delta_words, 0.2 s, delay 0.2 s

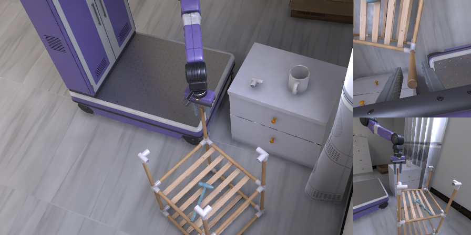R -97 1530 1054, 0 100 0, -92 0 40, 40. Camera 2018, -11 82 56, 99 13 0

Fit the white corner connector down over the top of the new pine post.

R right 14 up 58 away 10 tipaway 0 open 14
